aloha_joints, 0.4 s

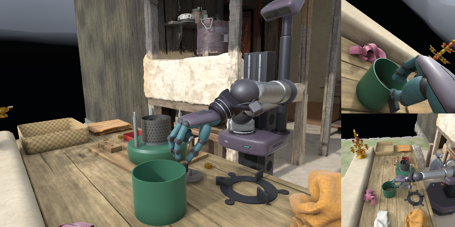R joints -59 67 -78 52 27 45 45, 749 271 132, 37 -16 -91, 85 -34 41, 18, tips 15 30 125, 23 64 125, 6 63 125, -10 40 66, -21 39 60. Torso joints 440. Base. Camera 1136 675 347, -64 -74 -19, -75 66 -4
[-1.021, 1.169, -1.366, 0.906, 0.469, 0.789, 0.780, 0.19, 0.015, 0.030, 0.125, 0.023, 0.064, 0.125, 0.006, 0.063, 0.125, -0.010, 0.040, 0.066, -0.021, 0.039, 0.060, 0.440, 0.000, 0.000, 0.000]

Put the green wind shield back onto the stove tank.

[-1.036, 1.168, -1.349, 0.950, 0.475, 0.736, 0.756, 0.19, 0.015, 0.031, 0.125, 0.024, 0.064, 0.126, 0.006, 0.063, 0.125, -0.010, 0.040, 0.066, -0.021, 0.039, 0.060, 0.440, 0.000, 0.000, 0.000]
